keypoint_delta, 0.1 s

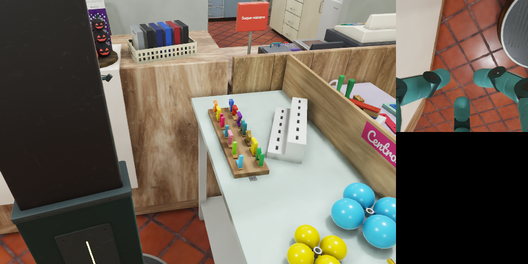R -423 565 990, -10 99 10, -7 9 -99, 29, tips 0 -23 153, 20 11 152, -20 11 152. Base. Camera 677, 0 56 83, 100 1 0

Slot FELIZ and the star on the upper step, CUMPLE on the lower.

R501500500500500504499501495t500500500i500501500m500501500 B520499452
